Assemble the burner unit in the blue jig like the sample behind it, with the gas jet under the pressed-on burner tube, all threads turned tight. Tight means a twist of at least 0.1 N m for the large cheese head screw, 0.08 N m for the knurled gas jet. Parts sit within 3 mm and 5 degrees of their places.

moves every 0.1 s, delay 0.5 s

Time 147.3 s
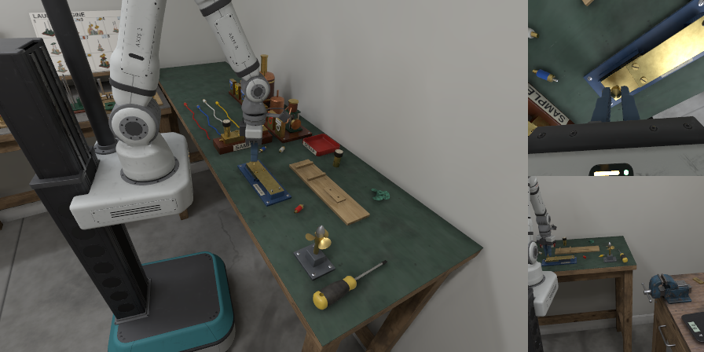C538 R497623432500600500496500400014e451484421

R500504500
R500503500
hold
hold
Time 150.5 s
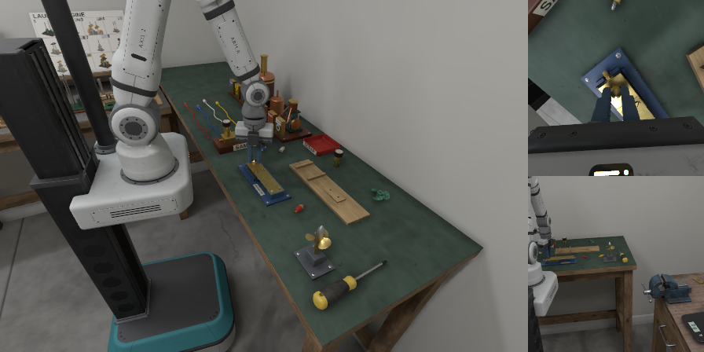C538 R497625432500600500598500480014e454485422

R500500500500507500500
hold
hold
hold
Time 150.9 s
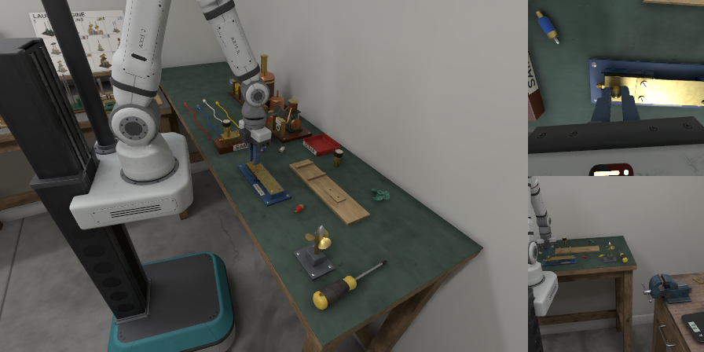C538 R497625432500600500551500414018e454485422

hold
R500500500500475500500
R500500500500450500500
R500500500500441500500
R500500500500440500500
R500501500500440500500
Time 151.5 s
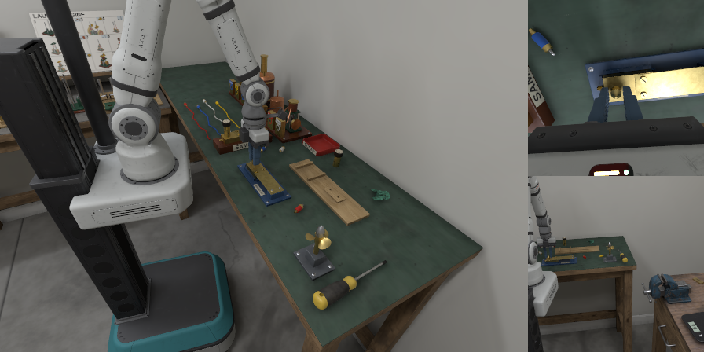C538 R497626432500600500542500409020e454485422

R500501500500440500500
R500500500500440500500
R499500499500440500500
R499500499500440500500
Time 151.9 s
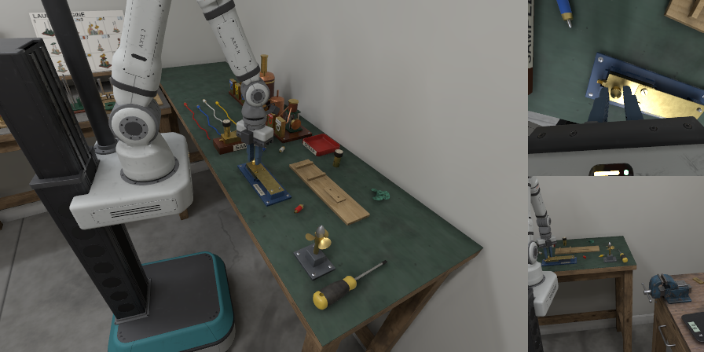C538 R497626432500600500584500446020e454485422

R500500500500440500500
R500500500500440500500
R500500500500440500500
R500500500500440500500
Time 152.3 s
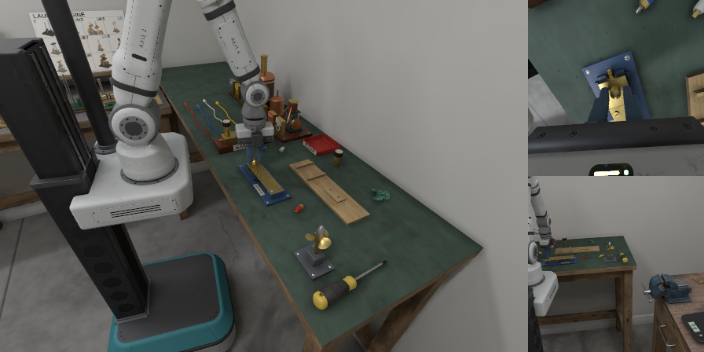C538 R497626432500600500595500532020e454485422

R500500500500439500500
R500501500499439500500
R500501500499440500500
R500500500500440500500
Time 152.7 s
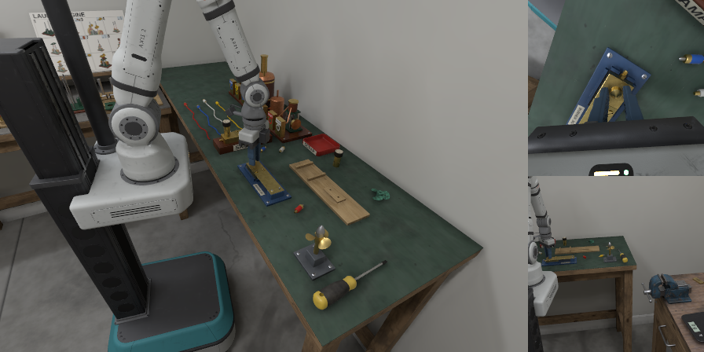C538 R497626432500600500535500594020e454485422

R500500500500440500500
R500500500500440500500
R500500500500440500500
R500500500500440500500
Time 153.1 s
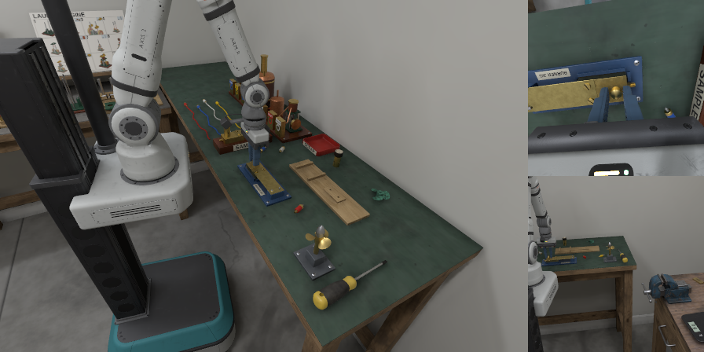C538 R497626432500600500448500586020e455486422

R500500500500440500500
R500500500500440500500
R500500500500440500500
R499500500500440500500
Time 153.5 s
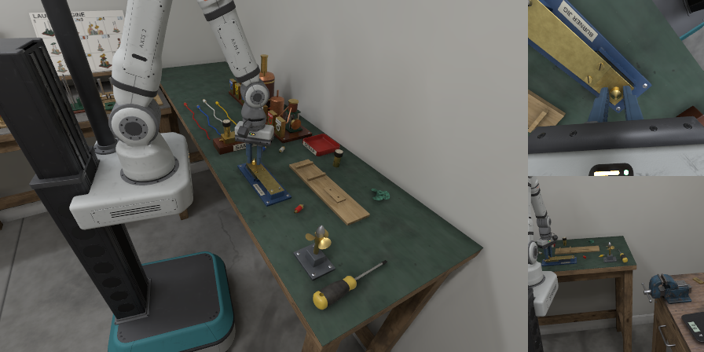C538 R497626432500600500401500514020e455486422

R499501500500443500480
R500500500500460500500
R500500500500480500500
R500500500500493499500
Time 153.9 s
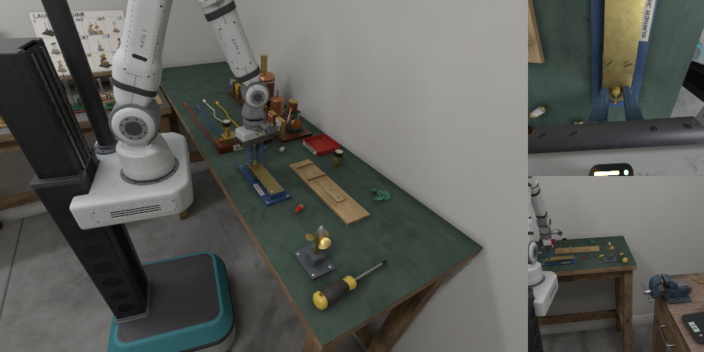C538 R497626432500600500427500432020e455486422

hold
R500500500500500500500
hold
hold
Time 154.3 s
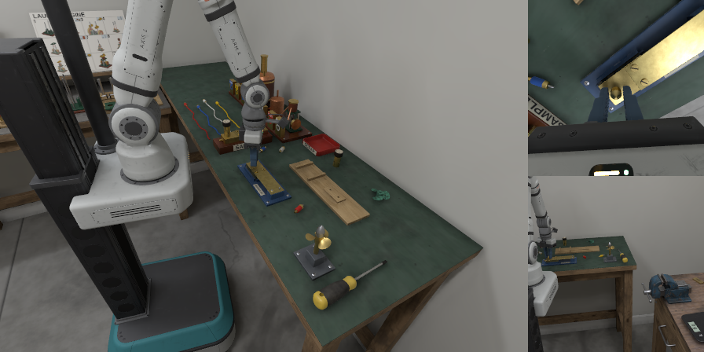C538 R497627432500600500495500400018e455486422

hold
R500500500500525500500
R500500500500550500500
R500500500500559500500
R500500500500560500500
R500500500500560500500
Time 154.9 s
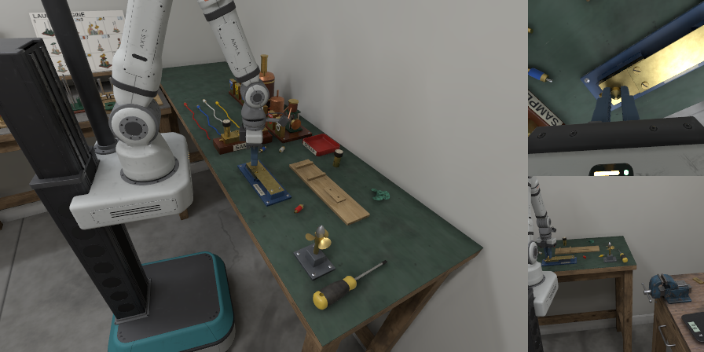C538 R497626432500600500502500400014e455486422

R500500500500560500500
R500500500500560500500
R500500500501560500500
R500500500501560500500
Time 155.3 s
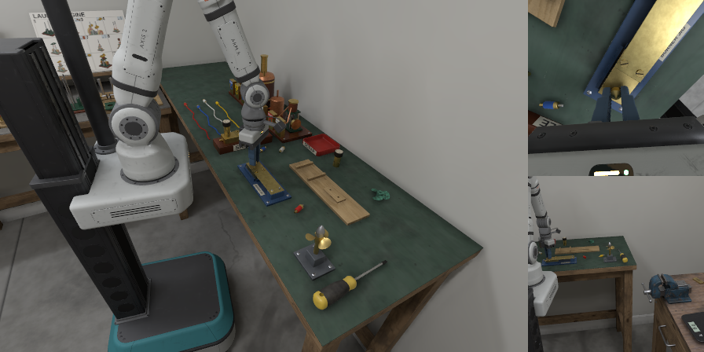C538 R497627432500600500447500415014e455486422

R500500500500560500500
R500500500500560500500
R500500500500561500500
R500500500500561500500
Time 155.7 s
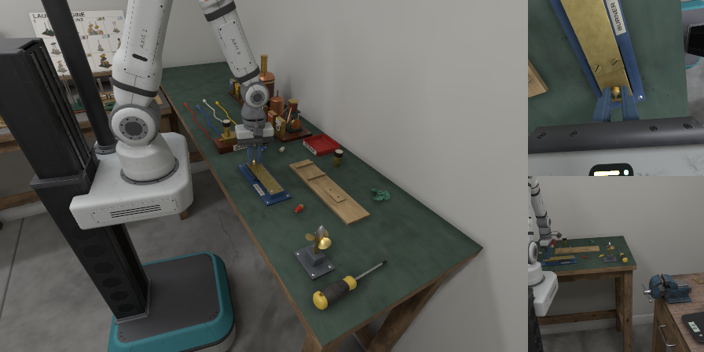C538 R497627432500600500401500488014e455486422

R500500500500560500500
R500500500500560500500
R500500500500560500500
R500500500500560500500
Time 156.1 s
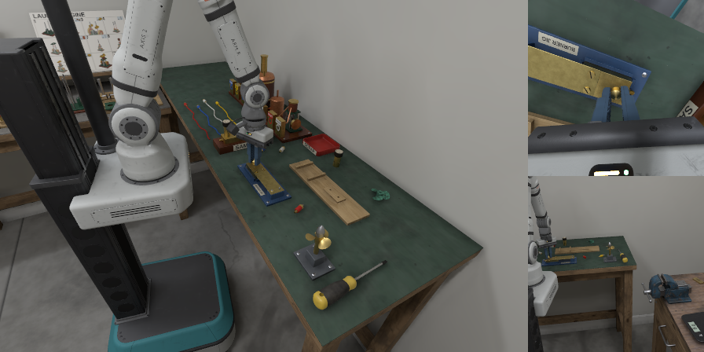C538 R497627432500600500428500570014e455486422

R500500500501560500500
R500500500501560500500
R500500500500560500500
R500500500500560500500
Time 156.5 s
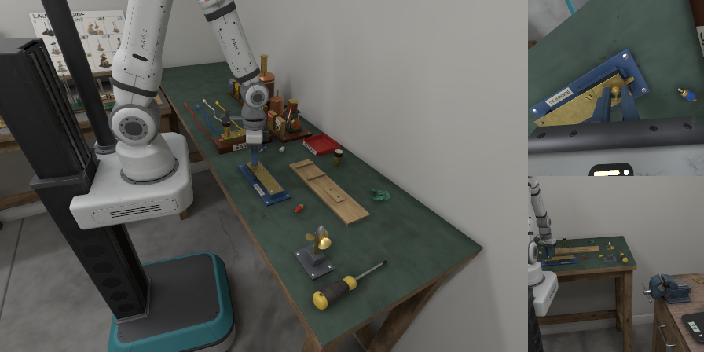C538 R497627432500600500509500600014e455486422

R500500500500560500500
R500500500500561500500
R500500500500561500500
R500500500500560500500
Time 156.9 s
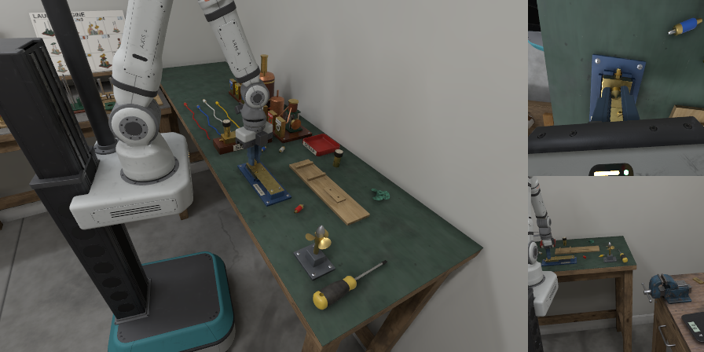C538 R497627432500600500583500555014e455486422

R500500500500556500510
R500500500500539500507
R500500500500520500500
R500500500500508500500
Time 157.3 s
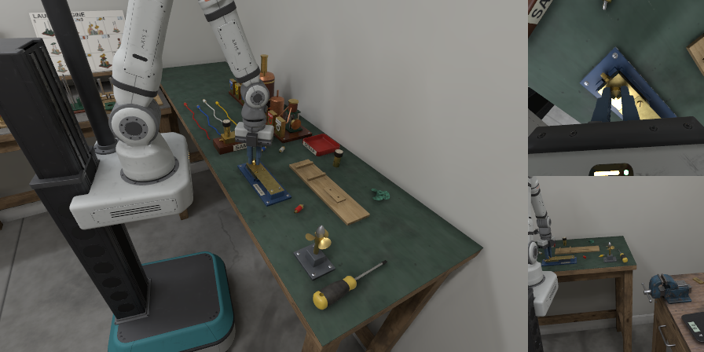C538 R497627432500600500595500470014e455486422

hold
hold
hold
hold
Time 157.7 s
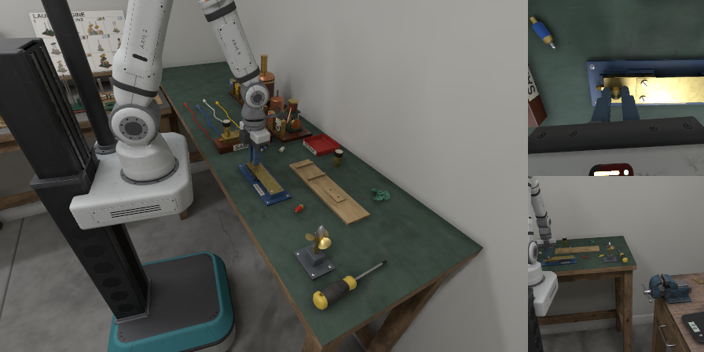C538 R497627432500600500548500412018e455486422

R500500500500475500500
R500500500500450500500
R500500500500440500500
R500500500500440500500
R500500500500440500500
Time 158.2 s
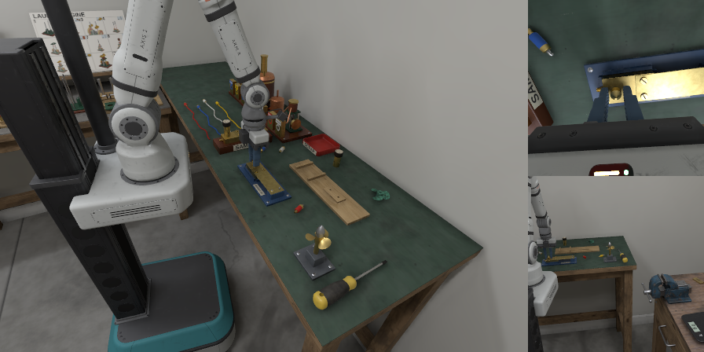C538 R497627432500600500542500409021e455486422

R499500500500440500500
R499500500500440500500
R500500500500440500500
R500500500500440500500
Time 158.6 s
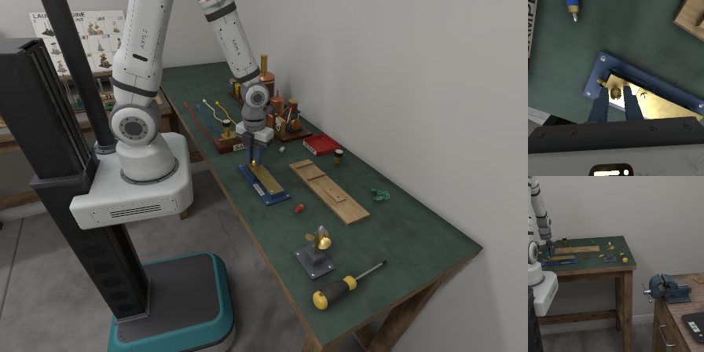C538 R497627432500600500590500456021e455486422

R500500500500440500500
R500499499500440500500
R500499499500440500500
R500500500499440500500
